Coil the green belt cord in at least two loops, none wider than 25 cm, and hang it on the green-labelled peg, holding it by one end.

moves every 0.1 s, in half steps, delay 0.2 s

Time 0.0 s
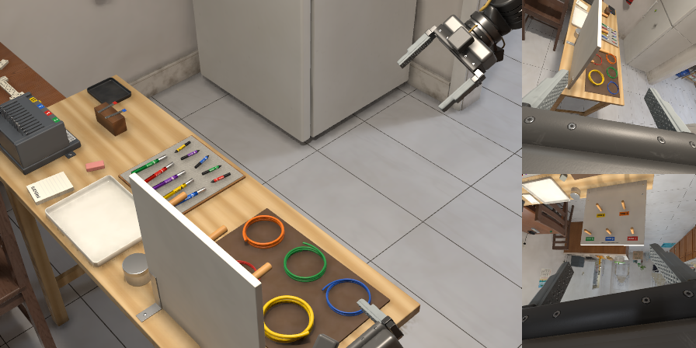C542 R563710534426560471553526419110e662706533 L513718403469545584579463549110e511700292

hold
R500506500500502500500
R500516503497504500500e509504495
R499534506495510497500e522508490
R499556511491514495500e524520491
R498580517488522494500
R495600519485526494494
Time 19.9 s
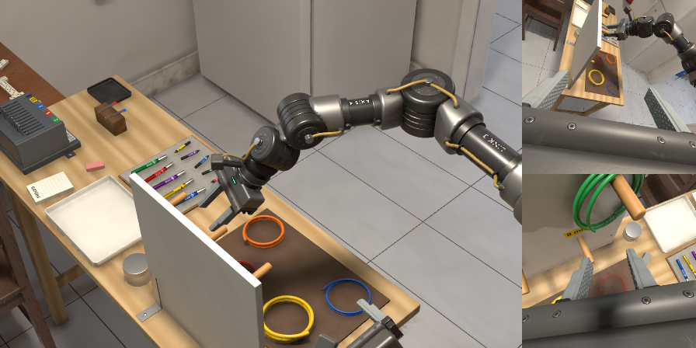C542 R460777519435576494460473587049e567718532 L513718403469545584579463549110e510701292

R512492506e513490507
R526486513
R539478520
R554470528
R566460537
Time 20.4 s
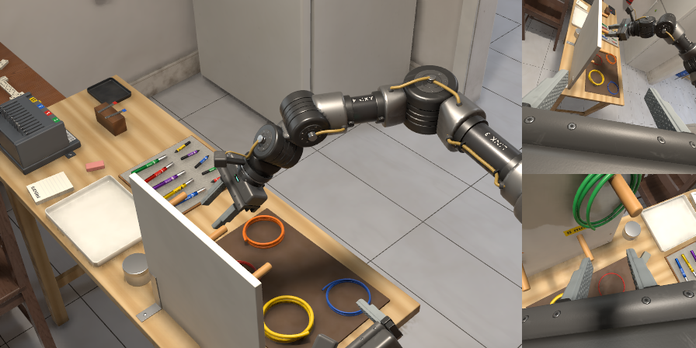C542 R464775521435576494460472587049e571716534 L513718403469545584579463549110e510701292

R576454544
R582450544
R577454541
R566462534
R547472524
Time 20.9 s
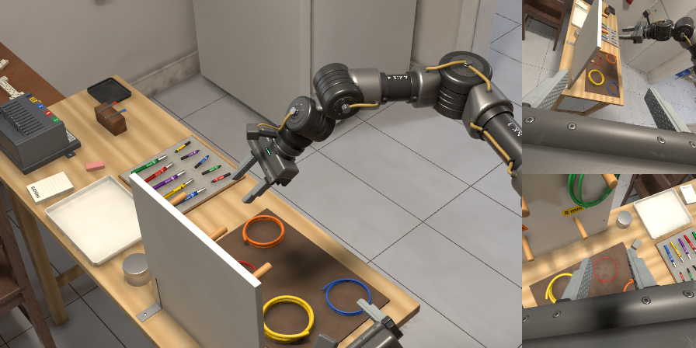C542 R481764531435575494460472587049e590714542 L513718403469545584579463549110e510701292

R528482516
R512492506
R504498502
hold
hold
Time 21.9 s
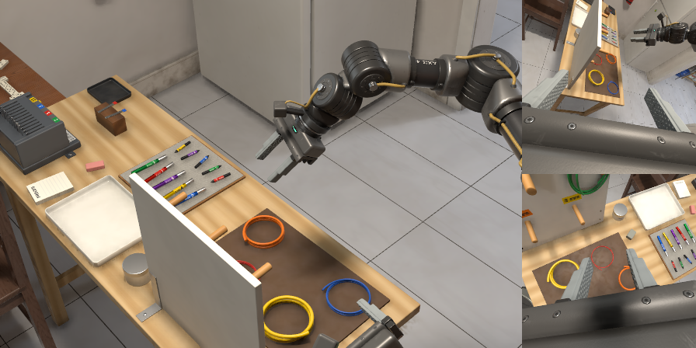C542 R490759535435576494460473587049e596714544 L513718403469545584579463549110e510700292

hold
hold
hold
hold
hold
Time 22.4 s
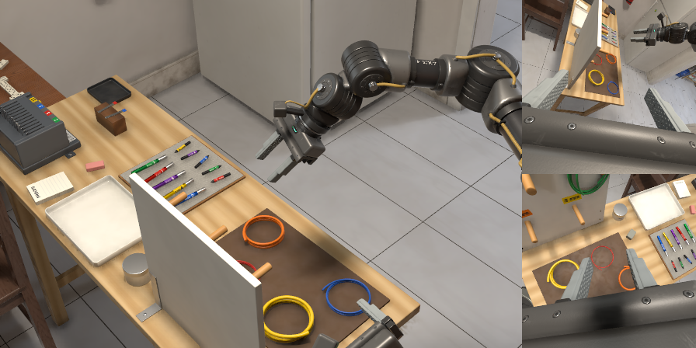C542 R490759535435576494460473587049e596714544 L513718403469545584579463549110e510700292

done
